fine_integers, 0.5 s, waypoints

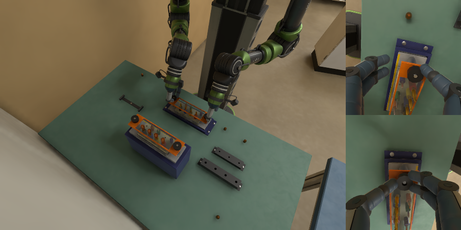R 400 -43 88, -3 -1 -100, -99 -13 3, 16, tips 0 -17 144, 12 16 146, -12 16 146. L 377 146 83, 1 1 -100, 99 12 1, 49, tips 0 36 146, 12 -30 147, -12 -30 147. Base. Camera 825 255 763, -43 -31 -85, -56 83 -2
40016,-4342,8781,23437,-20495,-296,1569,0,-1704,14438,1152,1589,14629,-1152,1563,14604,37696,14583,8285,20833,23504,175,4927,0,3613,14587,1152,-3000,14697,-1152,-3048,14657,0,0,0

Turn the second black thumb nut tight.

40009,-4284,8616,23460,-20528,-342,117,0,423,13511,1151,-261,13908,-1152,-401,13751,38455,11025,8263,20916,23420,66,4036,0,2639,14502,1152,-3010,14690,-1152,-3058,14651,0,-17,-2
